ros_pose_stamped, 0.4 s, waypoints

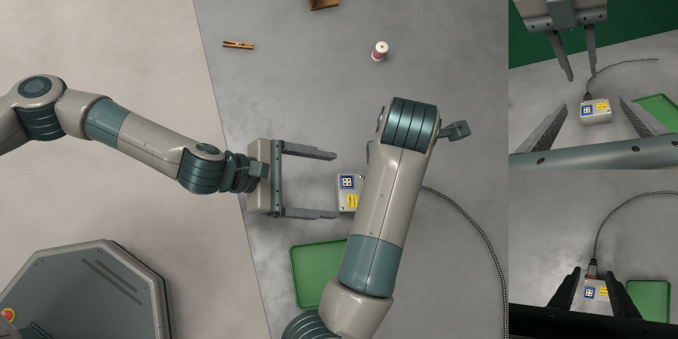R 743 -473 120, 10 -13 -99, -82 -57 -1, 50. L 665 -398 107, 51 -74 -45, -82 -57 0, 104. Camera 423 -393 955, 21 15 -97, 57 -82 0
right_pose: {position: {x: 0.7430, y: -0.4729, z: 0.1202}, orientation: {x: 0.884, y: -0.461, z: 0.073, w: 0.035}}
right_gripper: {position: 0.0499}
left_pose: {position: {x: 0.6654, y: -0.3978, z: 0.1072}, orientation: {x: 0.753, y: -0.395, z: 0.465, w: 0.244}}
left_gripper: {position: 0.1037}

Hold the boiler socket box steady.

finished: true
